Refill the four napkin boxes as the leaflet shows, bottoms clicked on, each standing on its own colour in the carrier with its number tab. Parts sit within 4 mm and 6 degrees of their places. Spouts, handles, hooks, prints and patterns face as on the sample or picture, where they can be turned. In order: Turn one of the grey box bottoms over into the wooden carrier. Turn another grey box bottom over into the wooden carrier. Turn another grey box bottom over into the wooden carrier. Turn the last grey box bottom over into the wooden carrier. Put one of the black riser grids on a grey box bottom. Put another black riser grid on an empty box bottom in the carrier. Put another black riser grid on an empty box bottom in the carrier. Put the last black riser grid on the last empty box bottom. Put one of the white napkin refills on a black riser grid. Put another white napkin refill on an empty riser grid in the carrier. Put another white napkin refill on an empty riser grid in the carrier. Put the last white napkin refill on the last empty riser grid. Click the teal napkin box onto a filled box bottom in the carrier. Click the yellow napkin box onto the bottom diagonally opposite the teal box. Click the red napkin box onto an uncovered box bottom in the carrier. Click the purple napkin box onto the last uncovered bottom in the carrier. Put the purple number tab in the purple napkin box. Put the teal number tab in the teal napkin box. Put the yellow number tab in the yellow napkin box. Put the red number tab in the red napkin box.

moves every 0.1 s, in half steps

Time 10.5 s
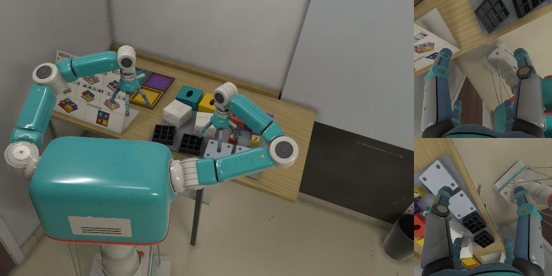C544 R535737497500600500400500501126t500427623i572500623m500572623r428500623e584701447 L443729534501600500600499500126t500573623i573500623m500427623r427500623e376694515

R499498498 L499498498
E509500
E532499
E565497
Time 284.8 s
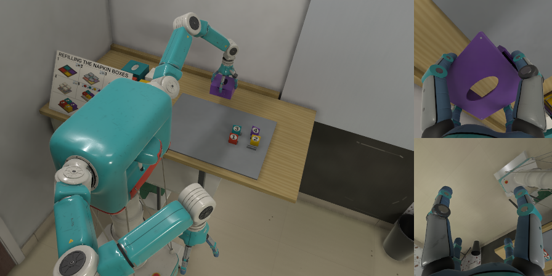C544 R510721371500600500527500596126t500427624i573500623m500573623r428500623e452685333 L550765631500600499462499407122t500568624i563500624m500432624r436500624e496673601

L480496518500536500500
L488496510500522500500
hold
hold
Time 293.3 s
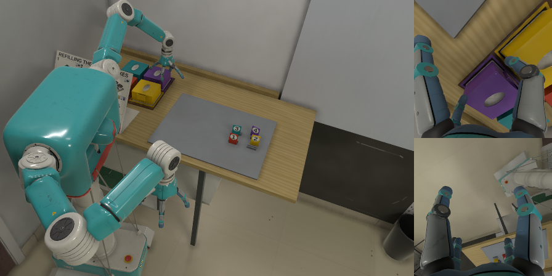C544 R488721405500600500501500600126t500427624i573500623m500573623r428500623e441685354 L474774652500600499468500405093t500555623i596500609m500449623r404500608e422678625

L578498434t500494500m500511500
L579498432500502500500t500493500m500512500
L577498432500502500500t500492500m500512500
L576498434500502500500t500492500m500512500
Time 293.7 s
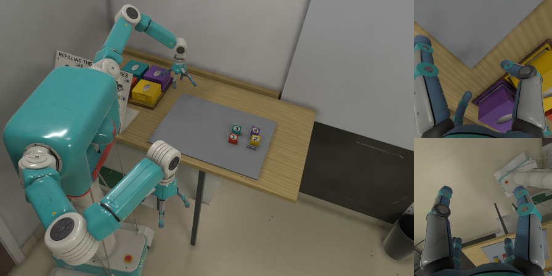C544 R488721405500600500501500600126t500427624i573500623m500573623r428500623e441685354 L491775637500600499466499406072t500547623i596500609m500462623r404500608e429684627

L576498434500502500500t500492500m500512500
L578498434501504498500t500491500m500513500
L576498434t500488500m500513500
L576496434500502500500t500488500m500508500e562534486
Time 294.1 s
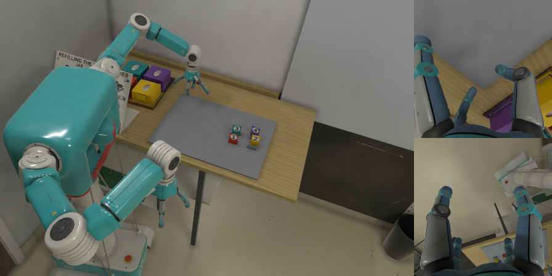C544 R488721405500600500501500600126t500427624i573500623m500573623r428500623e441685354 L509775623500600499464500407045t500535624i596500608m500476624r404500608e440693626

L579496432500502500500t500487500m500506500
L578498434502502501500t500487500m500504500
L574500433502502501500t500497499m500506498
L574496433501504498500t500493496i498500502m500513494r501500501
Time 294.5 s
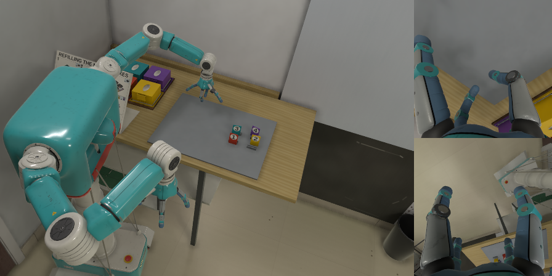C544 R488721405500600500501500600126t500427624i573500623m500573623r428500623e441685354 L526775608500600500462500407028t500523623i596500609m500482623r404500608e456701620

L574496435t500497499i501500500m500503499r500500501
L568498442500502500500t500492498i498500502m500507497r501500501
L549498455t500489496i495500504m500512494r504500503
L530496473t500488495i493500506m500515492r505500504
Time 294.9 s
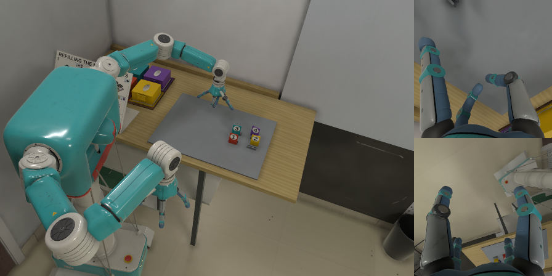C544 R488721405500600500501500600126t500427624i573500623m500573623r428500623e441685354 L540775596499600500461500408006t500513619i591500613m500494618r407500610e469706611

L513496489t500504503i503500497m500490504r498500499
L503498497i507500494m500485507r497500498
hold
Lr499500499
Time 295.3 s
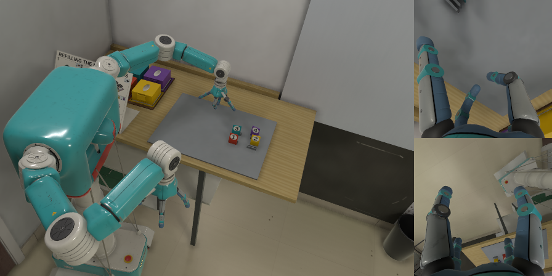C544 R488721405500600500501500600126t500427624i573500623m500573623r428500623e441685354 L541775595500600500461500408022t500518623i595500610m500483623r404500609e471707609

Li502500498 B501500499
B509500494
Li501500499 B523500484
Li502500498 B536499472
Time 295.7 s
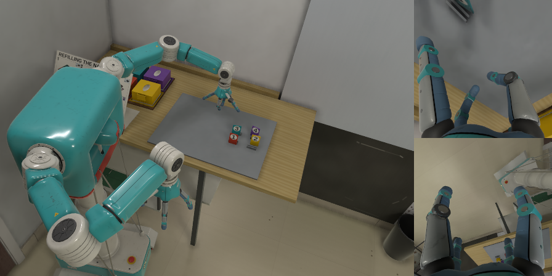C544 R492721402500600500503500600126t500427624i573500623m500573623r428500623e444685352 L549774591500600500459500409024t500519623i595500610m500482623r404500608e478707607

L510502494 B546499464
R500500498 L503498497500502500500 B551498461
B550497464
B543496475
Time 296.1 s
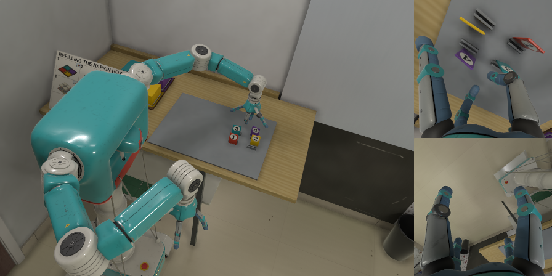C544 R504722387500600500516500599126t500427624i573500623m500573623r428500623e449685344 L584775568500600500447500415024t500519623i595500610m500482623r404500608e513707594

B531495487
R496494504 L493496505 B515494502
hold
hold
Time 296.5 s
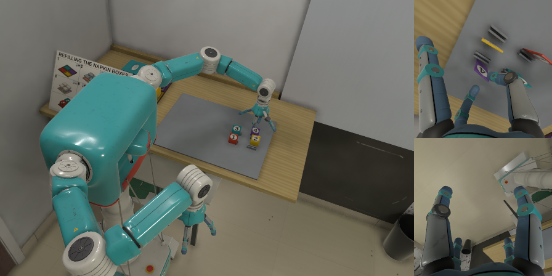C544 R508721385500600500517500599126t500427624i573500623m500573623r428500623e454685342 L589775566500600500447500415024t500519623i595500610m500482623r404500608e523707590

L498496498500500500500
hold
hold
hold
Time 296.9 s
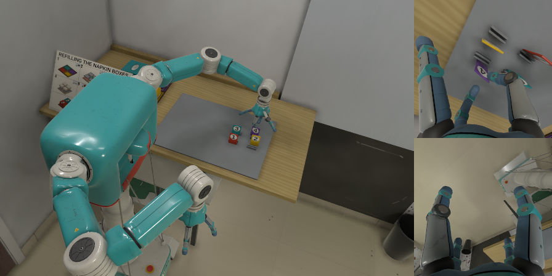C544 R509721385500600500517500599126t500427624i573500623m500573623r428500623e454685342 L590775565500600500447500415024t500519623i595500610m500482623r404500608e523707589

hold
hold
hold
L500506500 B500500500
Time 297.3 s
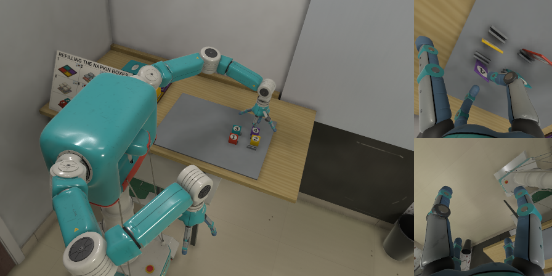C544 R509721385500600500517500599126t500427624i573500623m500573623r428500623e454685342 L590775565500600500447500415024t500519623i595500610m500482623r404500608e523707589

L500516500
L502526500
L502530500
L500524500500502498500
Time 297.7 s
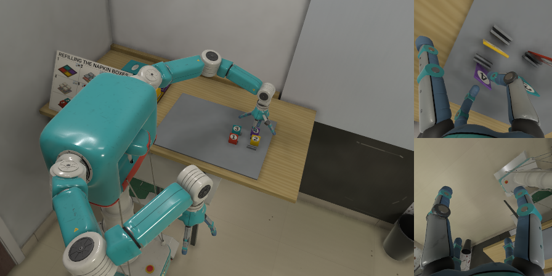C544 R509721385500600500517500599126t500427624i573500623m500573623r428500623e454685342 L590781565500600500447500415024t500519623i595500610m500482623r404500608e524710588

L500512500
L498502502
hold
hold
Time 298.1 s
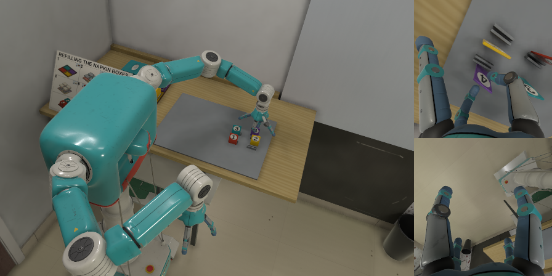C544 R509721385500600500517500599126t500427624i573500623m500573623r428500623e454685342 L590782565500600500446500416024t500519623i595500610m500482623r404500608e524711588

hold
Lt500495500i502500498m500505500
hold
Lt500495500m500505500
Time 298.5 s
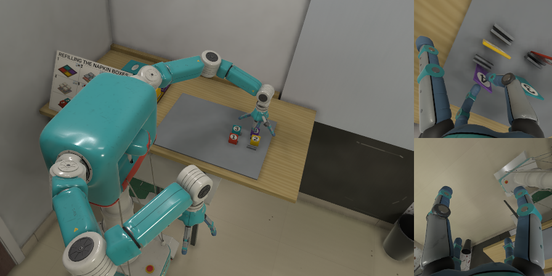C544 R509721385500600500517500599126t500427624i573500623m500573623r428500623e454685342 L590782565500600500446500416016t500515623i594500610m500485623r404500608e524711588

Lt500495500i502500498m500505500
Lt500495500m500505500
Lt500495500m500506500
Lt500495500m500506500
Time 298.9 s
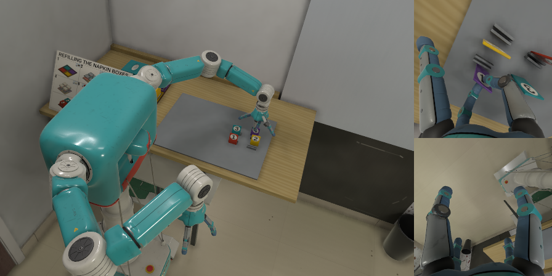C544 R509721385500600500517500599126t500427624i573500623m500573623r428500623e454685342 L590782565500600500446500416005t500509623i594500610m500491624r404500608e524711588

Lt500495500m500506500
Lt500495500m500506500
Lt500497498i502500499m500506497r501500501
Lt500496496i499500501m500508494r505500504
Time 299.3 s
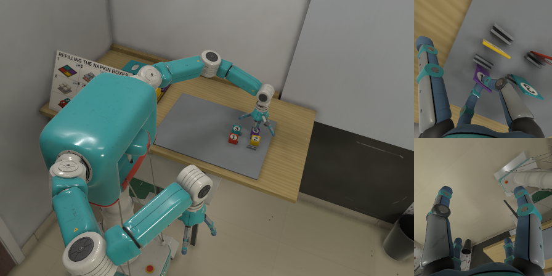C544 R509721385500600500517500599126t500427624i573500623m500573623r428500623e454685342 L590782565500600500446500416000t500507624i595500610m500493624r404500609e524711588

Li497500502
L500492500t500492497i496500504m500510496r505500504
L498482500i495500504m500509497r505500504
L498460500i495500504m500509496r505500504
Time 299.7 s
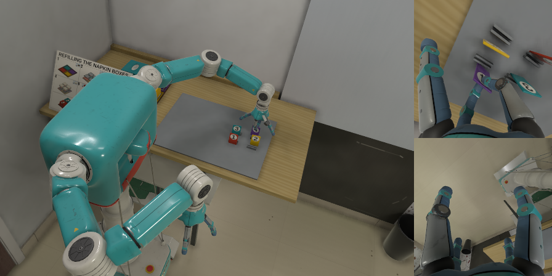C544 R509721385500600500517500599126t500427624i573500623m500573623r428500623e454685342 L590780565500600500446500416000t500506624i590500614m500493625r410500614e524710588

L498434502m500511495r506500504
L491422507
L478424518500498500500i499500500m500511494
L460442536i501500499r503500502
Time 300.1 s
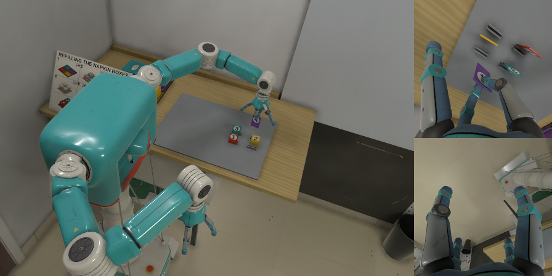C544 R509721385500600500517500599126t500427624i573500623m500573623r428500623e454685342 L587764568501600500447501415000t500506624i586500616m500494625r415500617e521703592

L440468554498498502500i499500500
L424486566498498502500i497500502
L418494571500498500500
L415498573500496500500
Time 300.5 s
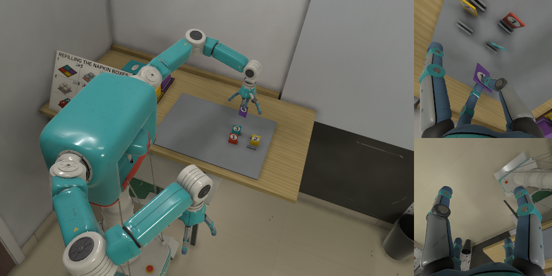C544 R509721385500600500517500599126t500427624i573500623m500573623r428500623e454685342 L571762582501600500448500415000t500506624i585500617m500494625r417500618e506695605

L415498573
L418498571500498502500
L418498571500498502500
L416498571500496500500
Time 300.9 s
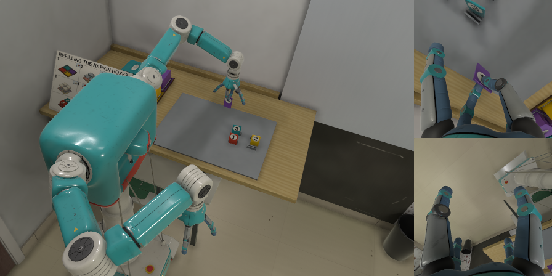C544 R509721385500600500517500599126t500427624i573500623m500573623r428500623e454685342 L553762598500600500450500413000t500506624i584500618m500494625r417500618e488685612

L415498573500496500500
L417498573
L418498571500498502500e436464499
L416498571500496502500
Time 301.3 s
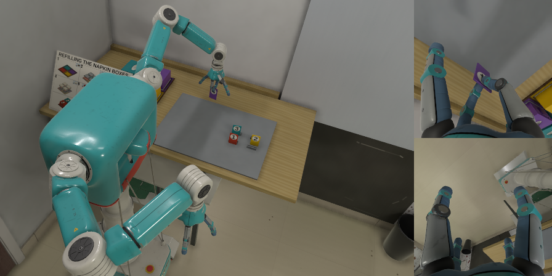C544 R509721385500600500517500599126t500427624i573500623m500573623r428500623e454685342 L534762614500600500452500412000t500506624i584500618m500494625r417500618e473674613

L418498571
L418496571500498500500
L424496568500498500500
L435498557500498502500
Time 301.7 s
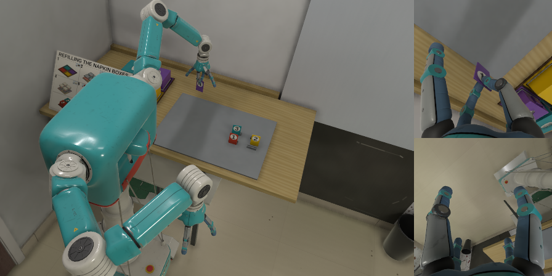C544 R508721385500600500517500599126t500427624i573500623m500573623r428500623e454685342 L517762629500600500454500411000t500506624i584500618m500494625r417500618e461668610

L455498539500498502500
L475498521
L489498509
hold
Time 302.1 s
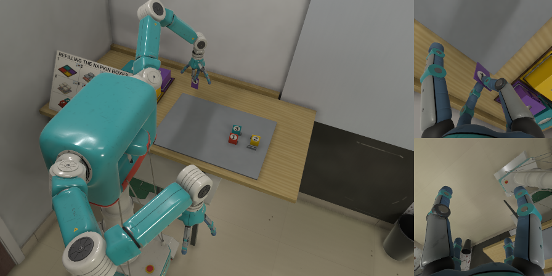C544 R509721385500600500517500599126t500427624i573500623m500573623r428500623e454685342 L512762634499600500454499411000t500506624i584500618m500494625r417500618e458667610

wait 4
L500500500
hold
L500498500
hold
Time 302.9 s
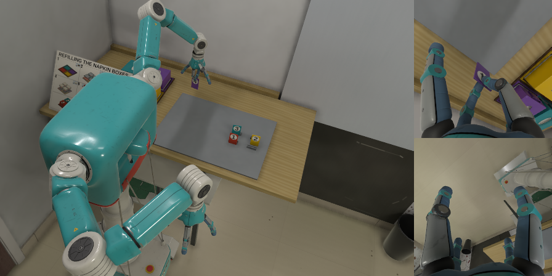C544 R509721385500600500517500599126t500427624i573500623m500573623r428500623e454685342 L512762634499600500454499411000t500506624i584500618m500494625r417500618e458667610

hold
B496500502
L498498500500500498500 B485500510
B470499521
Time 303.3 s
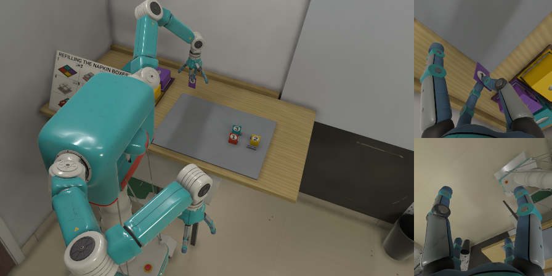C544 R507722387499600501514500599126t500427624i573500623m500573623r428500623e453685343 L505762636499600500456500410000t500506624i584500618m500494625r417500618e453667611

B458500527
B450501530
R500498502 B449501538
L500498502 B453501540
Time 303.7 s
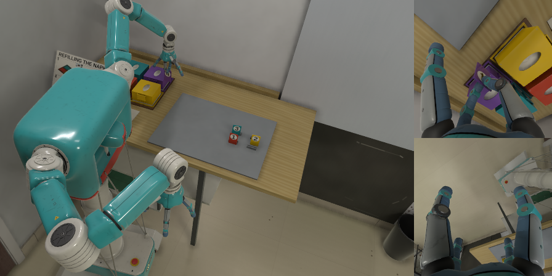C544 R491721399500600500507500600126t500427624i573500623m500573623r428500623e443685350 L470762647500600500463500407000t500506624i584500618m500494625r417500618e423667617

B462501535
B475502526
hold
R507500496 L509498496
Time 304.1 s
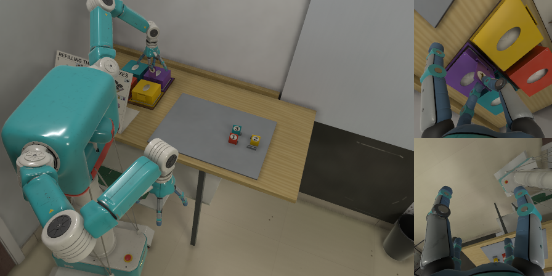C544 R487721406500600500501500600126t500427624i573500623m500573623r428500623e441685355 L453762652500600500468500405000t500506624i584500618m500494625r417500618e404667620

L511500497
hold
hold
R495496503
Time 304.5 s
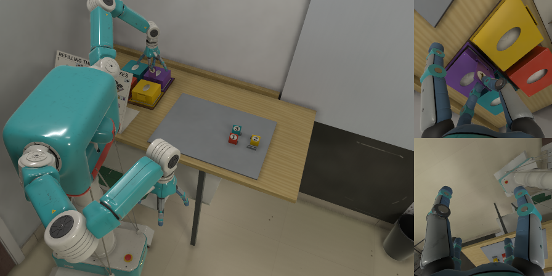C544 R488721406500600500501500600126t500427624i573500623m500573623r428500623e441685355 L452762652500600500469500405000t500506624i584500618m500494625r417500618e403667620

hold
hold
hold
L498500501 B500500500
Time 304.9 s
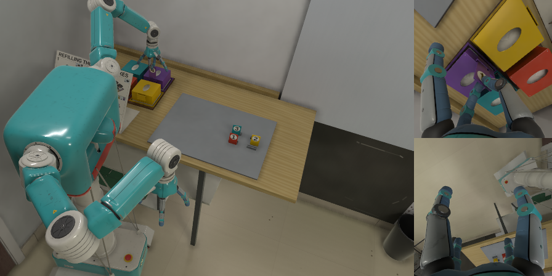C544 R488721406500600500501500600126t500427624i573500623m500573623r428500623e441685355 L453762652500600500469500405000t500506624i584500618m500494625r417500618e403667620

L499502502501500498500
L500502500502500499500
L498500499502500499500
hold
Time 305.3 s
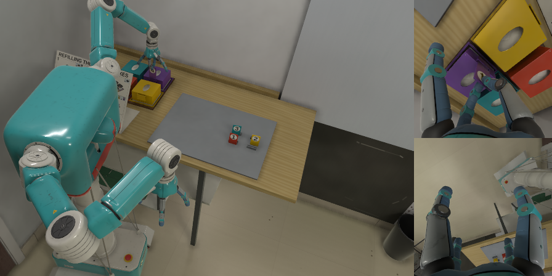C544 R488721406500600500501500600126t500427624i573500623m500573623r428500623e441685355 L453763652501600501469501405000t500506624i584500618m500494625r417500618e403667620

L499498502
hold
hold
L499504498
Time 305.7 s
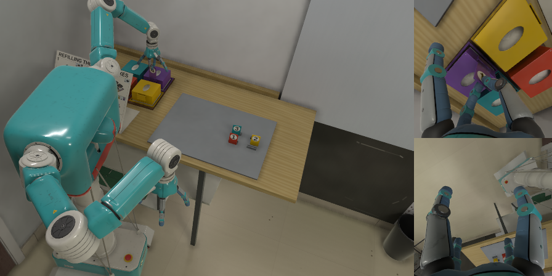C544 R488721406500600500501500600126t500427624i573500623m500573623r428500623e441685355 L453763652501600501469501405000t500506624i584500618m500494625r417500618e403667620

L499510498
L501514498502500501500
L500514500
L499510502
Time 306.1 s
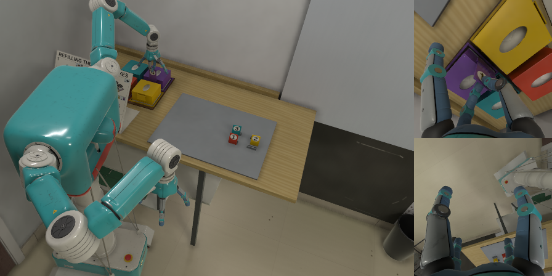C544 R488721406500600500501500600126t500427624i573500623m500573623r428500623e441685355 L453766652501600502469502405000t500506624i584500618m500494625r417500618e405668621

L499508504
L499510502
L500514500
L498520499
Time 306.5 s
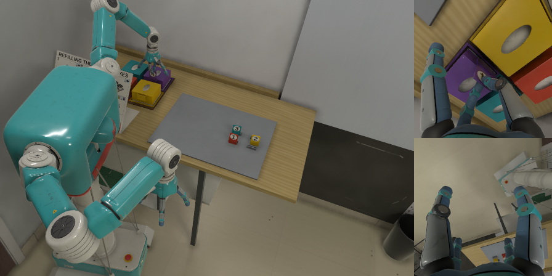C544 R488721406500600500501500600126t500427624i573500623m500573623r428500623e441685355 L453770652501600502469502405000t500506624i584500618m500494625r417500618e406669622

L498524499
L498522499
L498514499
L498506499
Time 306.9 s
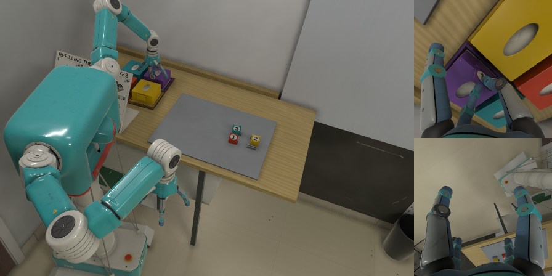C544 R488721406500600500501500600126t500427624i573500623m500573623r428500623e441685355 L453774652501600502469502405000t500506624i584500618m500494624r417500618e408671623

hold
hold
hold
L500498500
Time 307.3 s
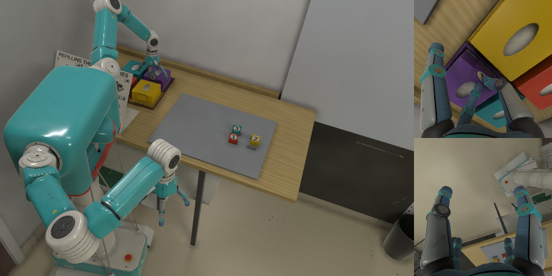C544 R488721406500600500501500600126t500427624i573500623m500573623r428500623e441685355 L453774652501600502469502405000t500506624i584500618m500494624r417500618e409671623

hold
hold
hold
L500498500
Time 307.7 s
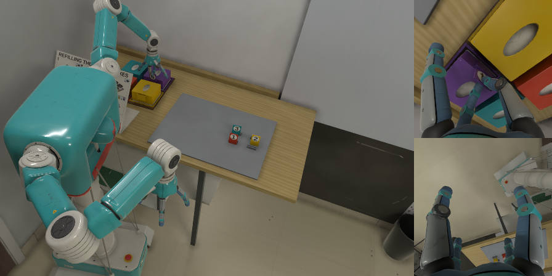C544 R488721406500600500501500600126t500427624i573500623m500573623r428500623e441685355 L453774652501600502469502405000t500506624i584500618m500494624r417500618e409671623

hold
hold
hold
Lt500495497m500507496
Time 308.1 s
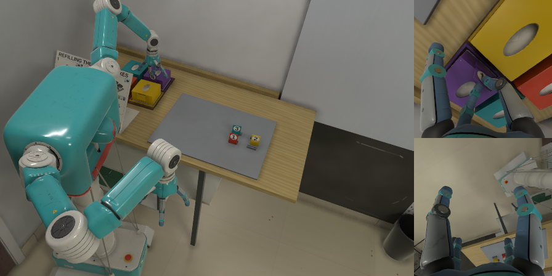C544 R488721406500600500501500600126t500427624i573500623m500573623r428500623e441685355 L453774652501600502469502405000t500506624i584500618m500494624r417500618e409671623

L498500499t500499499m500502499
L498502499t500501500m500499500
Lt500502500m500498500
Lt500503500m500497500
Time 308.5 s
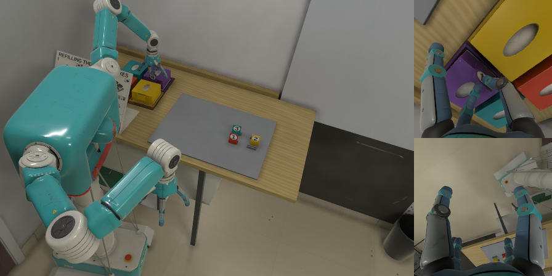C544 R488721406500600500501500600126t500427624i573500623m500573623r428500623e441685355 L453774652501600502469502405003t500508624i584500618m500492625r417500618e409671623

Lt500505500i501500499m500495500r499500499
Lt500511499i506500496m500489499r493500495
L500498500t500509499i509500493m500491499r490500493
Lt500505499i509500493m500494499r490500493
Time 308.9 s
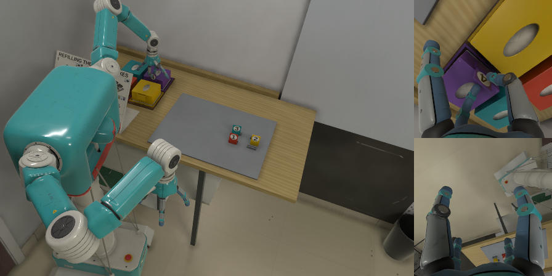C544 R488721406500600500501500600126t500427624i573500623m500573623r428500623e441685355 L453774652501600502469502405021t500518623i590500614m500483623r410500614e409671623

Li507500494r493500495
Li505500496r495500496
hold
L498494499
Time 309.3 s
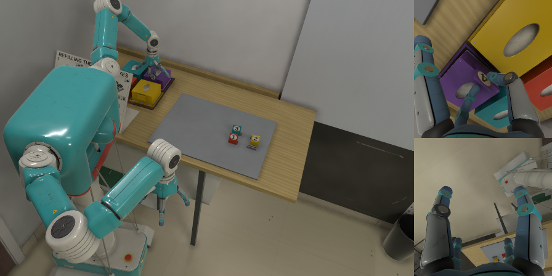C544 R488721406500600500501500600126t500427624i573500623m500573623r428500623e441685355 L453774652501600502469502405023t500518623i596500609m500482623r404500609e409671623

L498484499
L501472504r499500499
L504464516501500504500
L510466532502498509500
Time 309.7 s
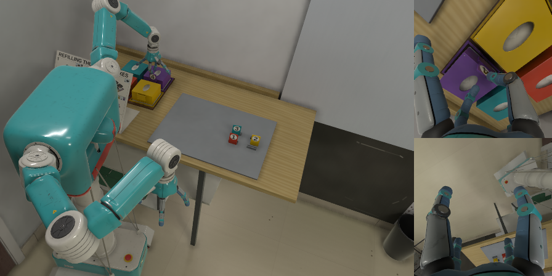C544 R488721406500600500501500600126t500427624i573500623m500573623r428500623e441685355 L454768655499600503469502405023t500518623i596500609m500482623r405500609e407669622

L517482550503498513500
L522502562504500516500
L517522550503500513500
L510536530502500509500
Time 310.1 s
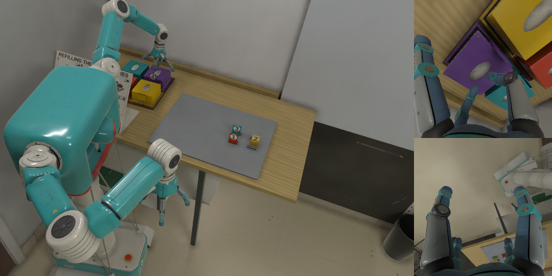C544 R488721406500600500501500600126t500427624i573500623m500573623r428500623e441685355 L458770666489599504469500405023t500518623i596500609m500482623r405500610e416675626

L503544513
L501544504
L502534501
L502522499
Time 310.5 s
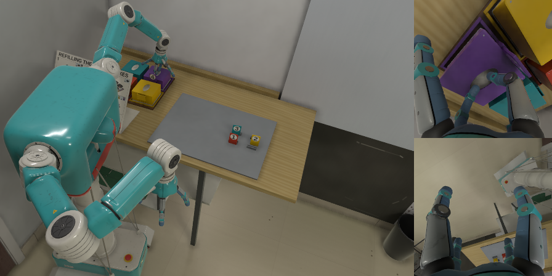C544 R488721406500600500501500600126t500427624i573500623m500573623r428500623e441685355 L459779667488599505469501405023t500518623i596500609m500482623r405500610e422681628

L505510497
L507502496
L505498497
L505498497
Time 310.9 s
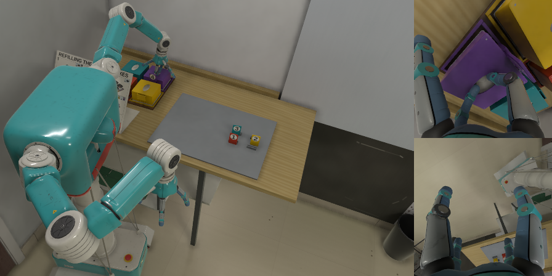C544 R488721406500600500501500600126t500427624i573500623m500573623r428500623e441685355 L460780666488599505469501405022t500518623i596500609m500483623r405500610e423682628

hold
hold
hold
hold
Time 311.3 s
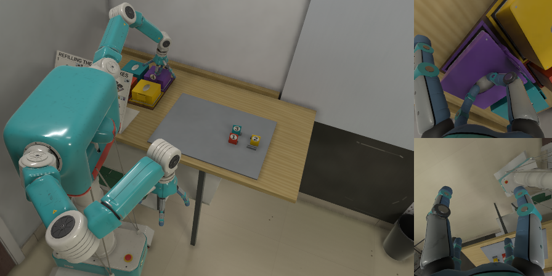C544 R488721406500600500501500600126t500427624i573500623m500573623r428500623e441685355 L460780666488599505469501405022t500518623i596500609m500483623r405500610e423682628

L500494500
L498486501
L496468501499500496500t500500501
L496452499496498491500
